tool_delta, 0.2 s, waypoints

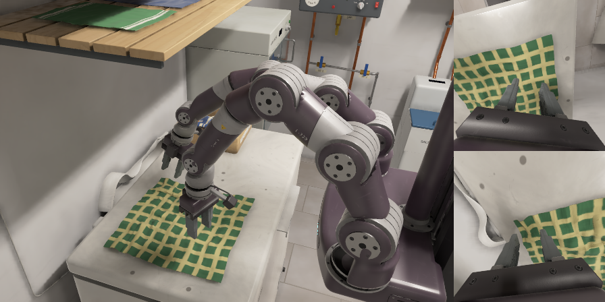R -168 738 1018, -29 96 3, 82 26 -50, 44. L -56 707 720, -2 100 2, -65 1 -76, 43. Base. Camera 812, 1 54 84, 100 -2 0

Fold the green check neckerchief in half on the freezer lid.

R505518489497500497500 L488524505501500532500 B500500500
